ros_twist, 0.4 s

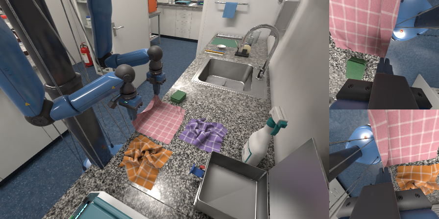R 283 -7 76, 1 0 -100, 100 -8 1, 2. L 302 225 75, 1 0 -100, -100 8 -1, 3. Base. Camera 614 -431 580, -28 70 -66, 93 38 1

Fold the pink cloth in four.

right_twist: {linear: {x: 0.180, y: -0.014, z: 0.005}, angular: {x: 0.01, y: -0.01, z: 0.01}}
right_gripper: {position: 0.004}
left_twist: {linear: {x: 0.181, y: -0.014, z: 0.006}, angular: {x: 0.00, y: 0.00, z: 0.00}}
left_gripper: {position: 0.006}
cmd_vel: {linear: {x: 0.000, y: 0.000}, angular: {z: 0.000}}
